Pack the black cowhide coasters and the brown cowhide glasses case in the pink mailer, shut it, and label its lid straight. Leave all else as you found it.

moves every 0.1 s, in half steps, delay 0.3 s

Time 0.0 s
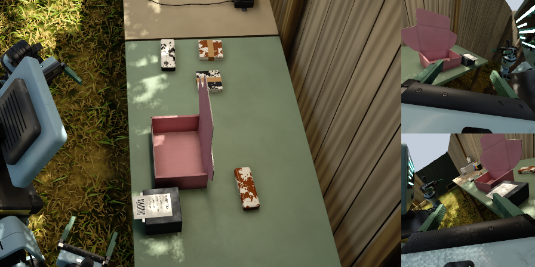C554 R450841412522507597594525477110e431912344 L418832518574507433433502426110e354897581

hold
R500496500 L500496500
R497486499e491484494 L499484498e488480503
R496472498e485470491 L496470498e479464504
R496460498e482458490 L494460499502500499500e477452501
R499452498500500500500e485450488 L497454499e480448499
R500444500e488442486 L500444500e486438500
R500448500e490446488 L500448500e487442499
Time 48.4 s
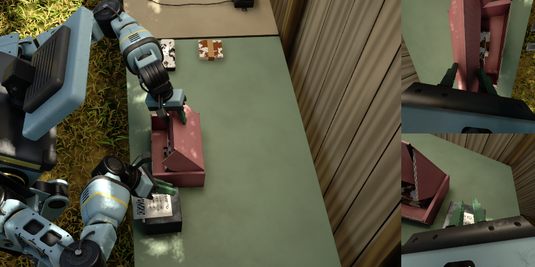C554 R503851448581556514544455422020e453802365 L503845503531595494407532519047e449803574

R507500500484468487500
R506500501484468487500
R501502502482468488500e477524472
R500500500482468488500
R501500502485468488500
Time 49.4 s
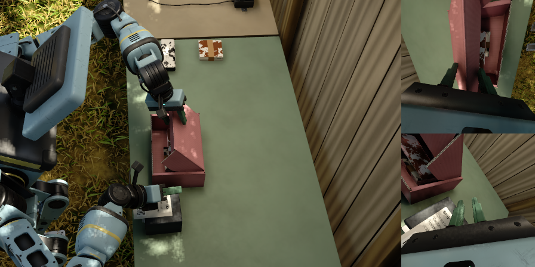C554 R505851448576546546561425475020e440812351 L503845503531595494407532519047e449803574

R500502500482468488500 L480522499499500491500
R500504500482468488500e486504490 L473534499498500489500
R502502499482470488500 L471542500
R503504498485472488500e492496495 L471546500
R504502499489476490500 L477544501503500505500
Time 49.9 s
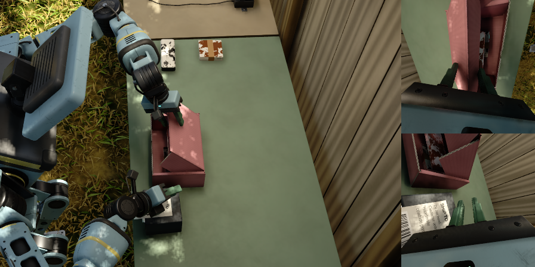C554 R505851449565546561554416505020e435814347 L500849503537593493409537518047e448804577

R503502501491484494500e500496500 L484536501503500508500
R502500499495490496500 L491526501503500508500
L496514501
hold
hold
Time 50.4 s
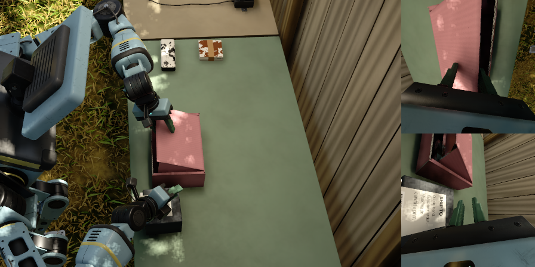C554 R506852448557547568545413522020e434813346 L494857503535594493408535518047e448808579

hold
L488508503501500502540
L474512505501500502540
L466514506500498500533
L462516504
L469522501499500496500
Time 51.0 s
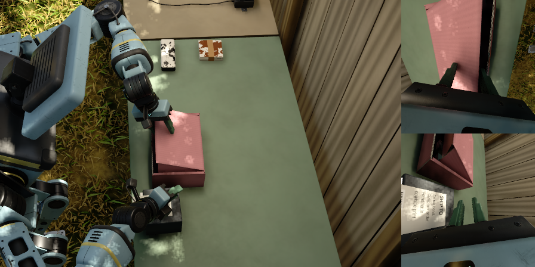C554 R506852448557547568545413522020e434813346 L492858503534594493408535518064e448808580

L483528499499500491500
L492538498498500487500
L494546499497500485500
L497538499498500489500
L498526501499500496500
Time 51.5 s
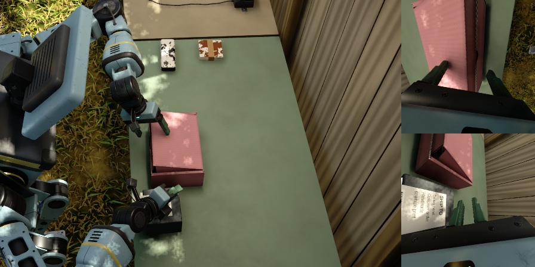C554 R506852448557547568545413522020e434813346 L485864504540591493410540516091e447811583

L500514500
L500506500500500500500
hold
hold
L498494501
